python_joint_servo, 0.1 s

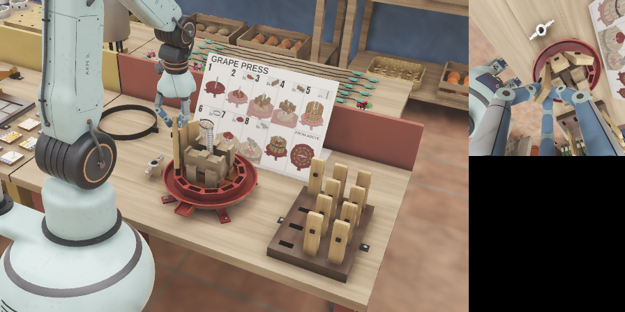R joints 5 0 130 2 45 53, 323 -23 233, -1 2 -100, 51 -86 -2, 7, tips 0 -18 146, 6 5 144, -7 5 143. Torso joints 291. Base. Camera -660 -647 946, 74 35 -58, 44 -90 2
arm.servo_j([0.087, -0.008, 2.261, 0.042, 0.782, 0.923])
arm.gripper.move(0.007)
arm.move_thumb(0.000, -0.018, 0.146)
arm.move_index(0.006, 0.005, 0.144)
arm.move_middle(-0.007, 0.005, 0.143)
torso.move(0.291)
base.move(0.000, 0.000, 0.000)

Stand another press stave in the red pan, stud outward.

arm.servo_j([0.086, 0.015, 2.277, 0.042, 0.744, 0.923])
arm.move_thumb(0.000, 0.007, 0.131)
arm.move_index(0.001, -0.013, 0.136)
arm.move_middle(0.000, -0.013, 0.134)
